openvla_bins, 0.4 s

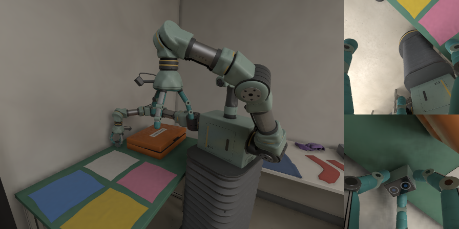R -432 220 1261, -13 94 33, -24 29 -93, 43, tips 0 -30 146, 25 15 147, -26 15 146. L -16 7 526, -3 96 28, -66 -23 71, 142, tips 0 82 147, 71 -41 147, -71 -41 147. Base. Camera 622, 4 -96 -28

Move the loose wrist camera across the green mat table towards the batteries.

128 128 128 128 128 128 57 128 132 128 124 126 128 129 127 128 128 128 128 128 128 128 255 128 128 128 128 128 128 128 128 128 128 128 128
